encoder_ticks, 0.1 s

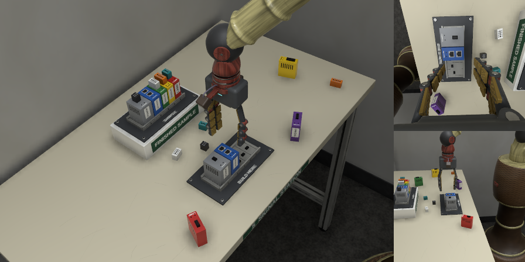R joints -18 27 26 80 0 45 117, 642 196 996, 1 0 -100, 99 -16 1, 69. Torso joints 305. Camera 245 895 1842, 40 -57 -72, -86 -50 -8
1847,2358,2347,2963,2046,2562,3379,69,305

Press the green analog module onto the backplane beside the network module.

1903,2373,2336,2941,2047,2580,3296,80,305
